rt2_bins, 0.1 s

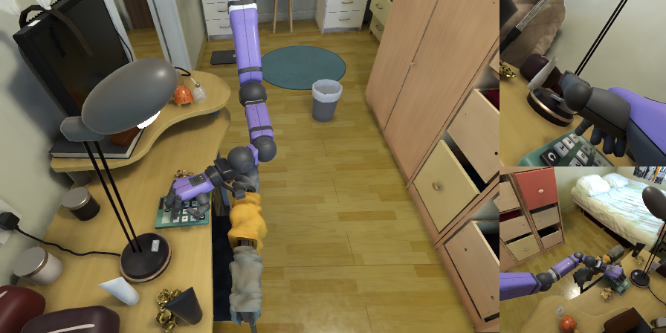R 636 -184 772, 36 -55 -75, 37 -66 66, 0, tips 62 56 51, 18 51 120, 6 36 87, -9 32 79, -20 33 72. Base. Camera 1018 61 1395, -66 -5 -75, -1 100 -6

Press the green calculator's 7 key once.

0 128 128 126 128 128 128 255 128 128 128 128 128 128 128 128 128 128 128 128 128 128 128 128 128 128
